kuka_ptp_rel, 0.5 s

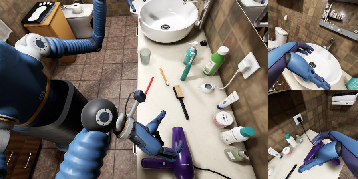R joints 112 52 -81 124 -126 95 -27, 739 -193 238, 66 42 -63, 41 -90 -18, 89, tips 15 -11 144, 24 93 142, 6 93 142, -9 31 70. L joints 34 43 26 130 38 -89 86, 643 544 240, 80 -43 -42, -50 -86 -5, 116, tips 15 27 139, 23 -111 142, 6 -111 142, -11 -111 137. Torso joints 219. Camera 658 -291 678, -8 48 -87, 100 2 -8

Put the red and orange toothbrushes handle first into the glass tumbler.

R: PTP_REL {A1 1.17, A2 -6.30, A3 -2.90, A4 -0.56, A5 4.36, A6 1.41, A7 -9.00}
R: GRIP(58.0)
R: SET_thumb({thumb_x -0.1, thumb_y 8.6, thumb_z -0.4})
R: SET_index({index_x 0.0, index_y -17.7, index_z 0.0})
R: SET_middle({middle_x -0.1, middle_y -17.6, middle_z 0.1})
L: PTP_REL {A1 -0.17, A2 -0.08, A3 0.05, A4 0.02, A5 -0.06, A6 0.06, A7 -0.05}
SET_torso({t1 0.9})
